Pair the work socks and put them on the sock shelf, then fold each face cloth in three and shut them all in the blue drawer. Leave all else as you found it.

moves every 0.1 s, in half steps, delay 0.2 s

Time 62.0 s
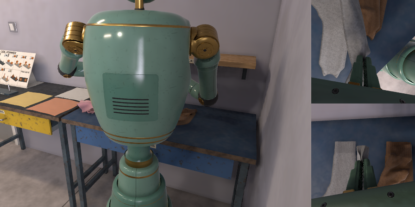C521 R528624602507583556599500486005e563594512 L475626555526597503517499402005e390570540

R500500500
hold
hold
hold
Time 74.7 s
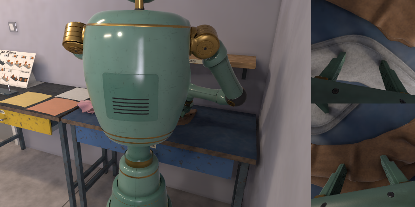C521 R534652572472591532577501564069e591588497 L496653584500600500423500436068e438573547

R498502500 L500504500
R498504502 L500506498
R498504502 L498506500
R498504502 L498506500
R498504500 L500506500
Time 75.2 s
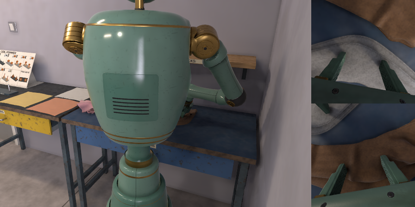C521 R534652572472591532577501564069e590588497 L496653584499600500423500436068e438573547

R498504500
hold
L498506500
R498506502
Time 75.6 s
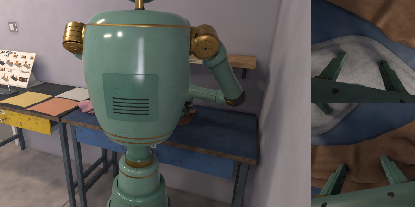C521 R534653572473591532577501564069e590589497 L496654584500600500423500436069e439574546

hold
R498504500
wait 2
R498504502500500500490 L500506500498500500490
R498506502500500500490 L500506500498500500490
R498506500500500500490 L498506500500500500490
R500504500500500500490 L498506498500500500490
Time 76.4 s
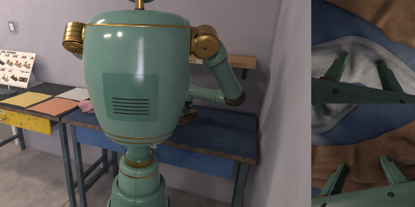C521 R533653573473591532577501564060e590589497 L496654584500600500423499436059e439574546

hold
R500506500
R500506500500500500490 L498506500500500500490
R500506500500500500490 L498506500500500500490
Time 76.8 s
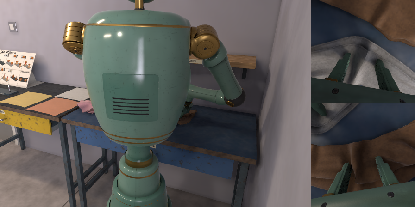C521 R533653573473591532577501564050e590589497 L496654584500600500423500436050e439574546

R500506500498500500492 L498506500500500502492
hold
hold
hold
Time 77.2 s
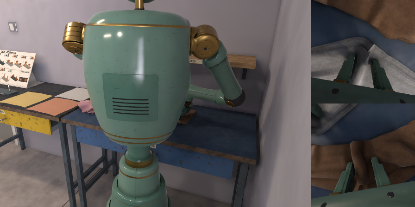C521 R533653573472591532577501564034e590589497 L496654584499600500423499436033e439574546

R500506498500500500490 L498506500500498500490
R500506498500500500490 L498506500500498500490
R500508500498498500490 L498506500498500500490
R500508500498498500490 L498506500498500500490
R500506498500500498497
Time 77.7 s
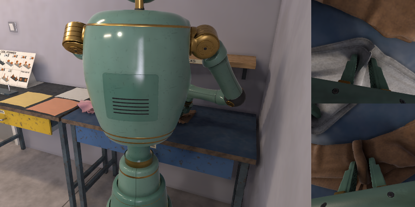C521 R533653573472590532577501564024e590589497 L496654584499600500423500436024e439574546

hold
R500508498498500500492 L498506498500500500492
R500508498498500500492 L498506500500500500492
hold
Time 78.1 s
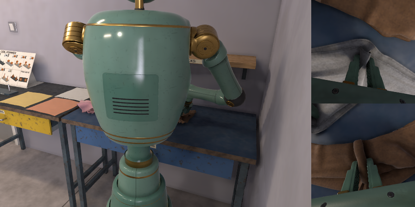C521 R533653573473591532577500564017e590589497 L496654584500600499423499436015e439574546

hold
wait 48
R501496496 L496494497
R499484496 L495482495
R496474497 L497474493
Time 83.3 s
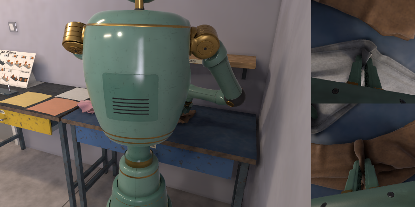C521 R533653573472591532577501564009e589589497 L496654584500600500423500436008e439574546

R497466493 L497468492500498500500
R498456488500508500500 L486458488500490502500
R499444482498516500500 L474446482500482502500
R501440480498518500500 L466440481500478500500
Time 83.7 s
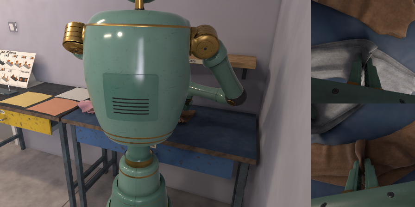C521 R533649572473591532577501564008e591587497 L495650583500600500423500436007e434572548

R499440480498516500500 L466440481498478500500
R499442480496516497500 L468440481498478500500
R501444482498516498500 L470444482498478502500
R500464488498510500500 L481464489498486502500
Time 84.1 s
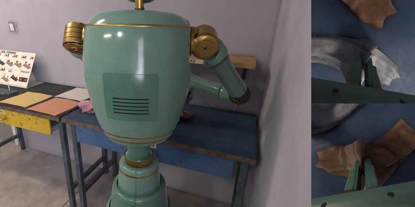C521 R533635568477591534584501554008e595585495 L489636579500600500434500425007e423569551

R501488496498504500500
R500500500
hold
hold
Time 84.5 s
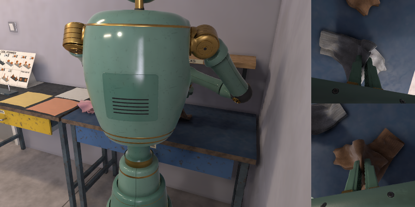C521 R533627565480592535588501547008e596584496 L485628577500600499442499418007e417565553

hold
hold
L500498500
R500496500 L500496500
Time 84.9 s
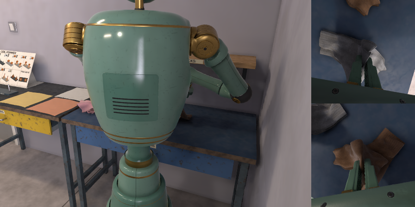C521 R533627565481592534588501547008e596584496 L485628577499600499442499418007e417565553

R500488500e502486498 L500488500e500482502
R500478500e502474498 L500478500e500470500
R500470498e502464498 L498468500e501462496
R500462498e502456498 L498462498e501458496
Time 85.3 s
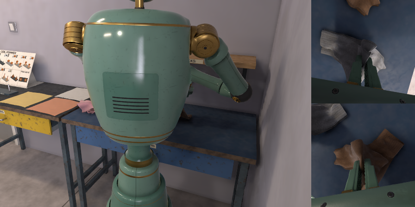C521 R533625565480592534588501548008e596583497 L485626577499600499442499418007e417563553

R500454500e504452501 L500454498502500500500e501452496
R500446500e504450503 L500446498e500448498
R500448498e504452501 L500448500e500450498
R500456498e502454498 L500456500e503456496
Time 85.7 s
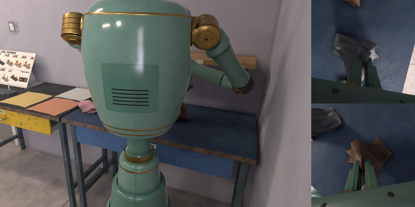C521 R533616565480592534588501548008e596574497 L485617577499600500442499418007e417554552

R500462500e500456498 L500462498e503458494
R500460500e500456498 L500460500e503456496
R498458500e500456498 L500458500e503456496
R498456500e500454498 L500456498e501456496
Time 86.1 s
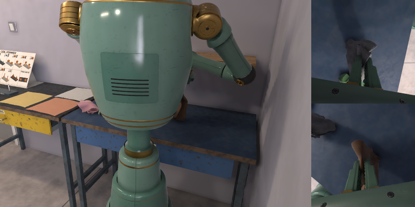C521 R533606565481592534588501547008e597563497 L485607577499600500442499418007e417543552

R500456500e502454498 L500456498e501456496
R500458498e502456498 L500460500e503458496
R500458498e502456498 L500460500e501458496
R500460500e500458498 L500460500e501458496
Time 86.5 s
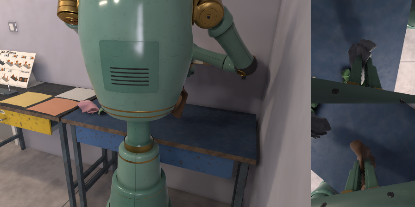C521 R533597565480592534588501548008e596553497 L485598577499600500442499418007e418533551

R500460500e500458498 L498458498e500458498
R498458500e502456500 L498458498e500458498
R500458500e502456500 L500458500e500458498
R500462498e500458498 L500462500e503462496
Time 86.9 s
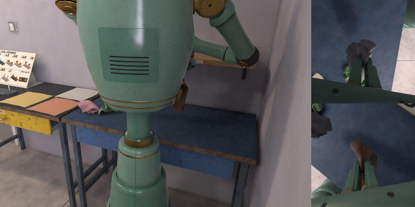C521 R533588565480592534588501548008e596544497 L485589577499600500442499418007e418524550

R500460498e500458498 L500460498e500460498
R500458498e502458500 L500458498e500458498
R500460500e502458500 L500460500e500460498
R498460500e500458500 L500460500e502460498
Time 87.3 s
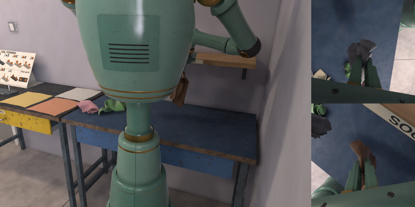C521 R533579565481592534588501547008e597534497 L485580577499600500442499418007e418515549

R498460500e500456500 L500460500e500458498
R500460500e502456500 L498460500e500458498
R500464498e502458498 L498466500e500462498
R500472498e500464498 L500472500e503470496
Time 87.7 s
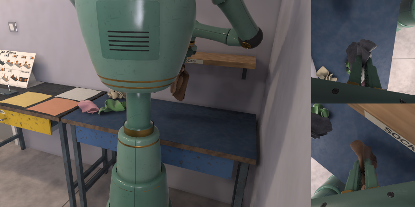C521 R533570565480592534588501548008e597524497 L485571577499600500442499418007e419506549

R500484500e500476498 L500482498e502480498
L500492498
hold
R500496498
